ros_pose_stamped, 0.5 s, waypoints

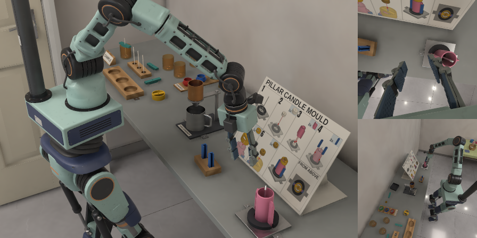R 266 -491 193, 18 -5 -98, 19 -98 8, 53. Base. Camera -647 -1303 1078, 54 66 -53, 77 -64 -2
pose: {position: {x: 0.2662, y: -0.4907, z: 0.1930}, orientation: {x: 0.991, y: 0.099, z: 0.087, w: 0.032}}
gripper: {position: 0.0529}
base: {forward: 0.0000, left: 0.0000, turn_left: 0.000}

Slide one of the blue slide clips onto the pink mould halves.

pose: {position: {x: 0.3072, y: -0.3543, z: 0.1524}, orientation: {x: 0.921, y: 0.388, z: 0.032, w: 0.026}}
gripper: {position: 0.0357}
base: {forward: -0.0001, left: 0.0000, turn_left: 0.000}
